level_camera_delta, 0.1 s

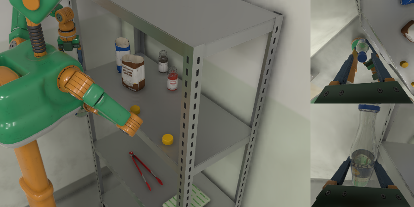R -351 881 1239, -54 31 78, 82 -1 57, 64. L -345 735 1236, -1 100 0, 100 1 8, 56. Camera 1908, 0 60 80, 100 1 0

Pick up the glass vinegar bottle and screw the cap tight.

R500499499500500500490 L500503499500500500500
